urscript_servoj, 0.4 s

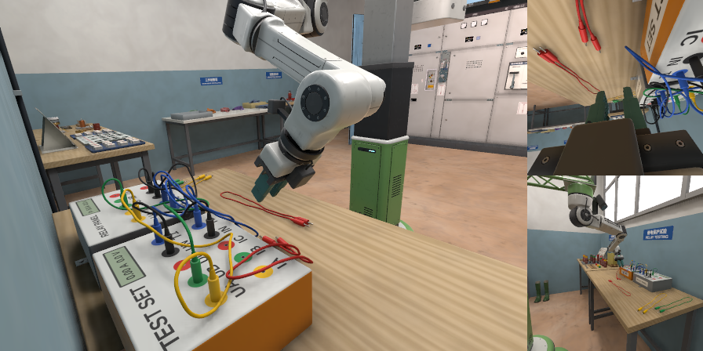R joints -23 84 -118 73 93 -103 0, 736 324 143, 6 -67 -74, 99 11 -1, 25. Torso joints 575. Base. Camera 1010 742 335, -52 -80 -31, -83 56 -6
servoj([-0.4018, 1.4625, -2.0634, 1.2731, 1.6271, -1.8019, 0.0066])
rq_move(189)
set_torso([0.575])
set_base([0.000, 0.000, 0.0000])

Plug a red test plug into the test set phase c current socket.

servoj([-0.6428, 1.2953, -2.0983, 0.9885, 1.5825, -1.8173, -0.0455])
